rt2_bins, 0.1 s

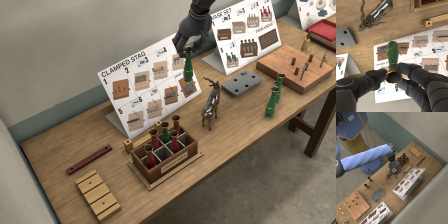R 800 -263 1129, 32 -19 -93, 54 84 2, 13, tips 0 -19 176, 15 18 178, -15 16 178. Base. Camera 280 539 1748, 45 -56 -70, -81 -58 -5

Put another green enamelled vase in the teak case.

0 130 149 133 128 128 123 255 128 128 128 128 128 128 128 128 128 128 128 128
